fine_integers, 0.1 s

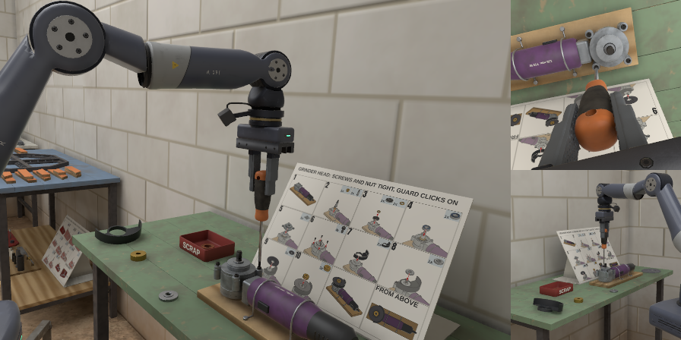R 608 83 248, 1 0 -100, -47 88 -1, 31. Camera 348 -617 411, 32 93 -17, 95 -32 6
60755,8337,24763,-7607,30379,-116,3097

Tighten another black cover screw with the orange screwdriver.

60656,8503,24500,379,31282,-66,20
